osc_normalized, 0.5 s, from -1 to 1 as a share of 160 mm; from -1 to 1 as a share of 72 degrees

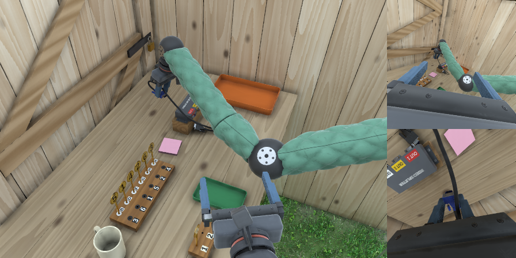R 1011 -442 183, 26 -4 -96, 42 90 8, 33. L 649 123 452, 34 -94 -7, -94 -34 2, 110. Camera 626 506 956, 19 -70 -69, -97 -25 -1

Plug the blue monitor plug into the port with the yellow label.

[-0.378, -0.083, 0.046, 0.099, -0.081, -0.394, 1.00, 0.000, 0.001, 0.000, 0.000, 0.000, 0.000, -1.00]
